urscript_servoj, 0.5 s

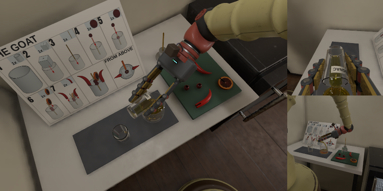R joints -5 28 48 62 54 84 39, 560 267 129, -42 77 -48, 88 48 0, 45. Torso joints 258. Camera 366 274 610, 41 -3 -91, -21 -97 -7
servoj([-0.0806, 0.4849, 0.8308, 1.0747, 0.9400, 1.4665, 0.6741])
rq_move(168)
set_torso([0.258])

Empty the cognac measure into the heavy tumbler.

servoj([-0.0416, 0.6014, 0.8100, 1.0164, 1.0284, 1.6268, 0.6299])
rq_move(182)
